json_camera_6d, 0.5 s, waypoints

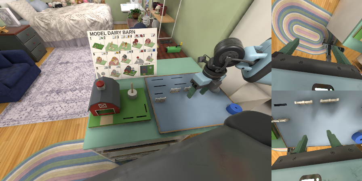R 289 15 467, 0 64 77, 95 -23 19, 64. L -464 125 252, 0 64 77, 95 -24 20, 110. Base. Head -18 50. Camera 479, 0 -64 -77
{"right": {"position": [0.289, 0.015, 0.467], "rotation": [-0.299, -0.731, 0.613, 0.954, -0.227, 0.194], "gripper": 0.064}, "left": {"position": [-0.464, 0.125, 0.252], "rotation": [-0.309, -0.727, 0.613, 0.951, -0.239, 0.197], "gripper": 0.110}, "base": [0.000, 0.000, 0.000], "head": [-0.314, 0.872]}

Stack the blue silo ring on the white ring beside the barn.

{"right": {"position": [0.475, 0.060, 0.468], "rotation": [-0.299, -0.730, 0.615, 0.954, -0.229, 0.192], "gripper": 0.064}, "left": {"position": [-0.464, 0.125, 0.252], "rotation": [-0.309, -0.727, 0.613, 0.951, -0.238, 0.198], "gripper": 0.110}, "base": [0.000, 0.000, 0.000], "head": [-0.314, 0.872]}
